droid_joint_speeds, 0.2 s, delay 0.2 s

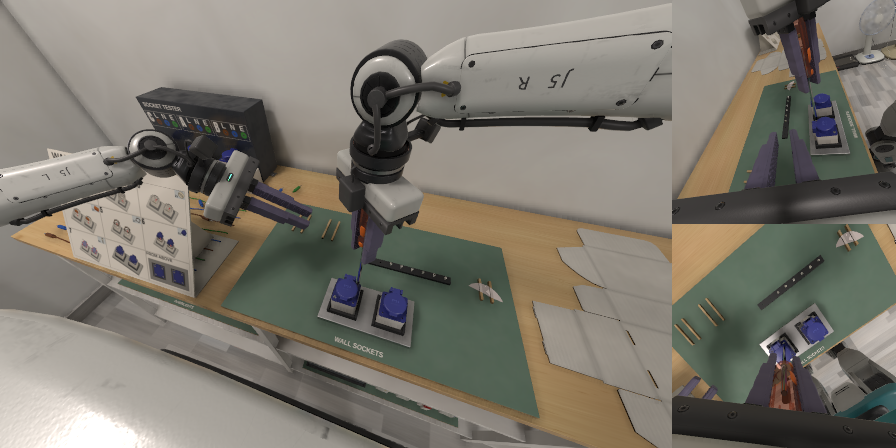R joints 115 4 -103 92 -65 79 128, 386 51 221, -1 1 -100, -70 -71 0, 25. L joints 48 81 -52 117 -54 48 -69, 430 187 216, 26 -79 -55, -96 -18 -19, 20. Torso joints 377. Base. Camera 144 24 545, 64 21 -74, 31 -95 0

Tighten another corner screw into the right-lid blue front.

[0.05, -0.01, 0.02, 0.01, 0.01, 0.02, 0.05, 1.00, 0.00, 0.01, 0.00, 0.01, 0.00, -0.01, 0.00, 0.84, 0.000, 0.000, 0.000, 0.00]
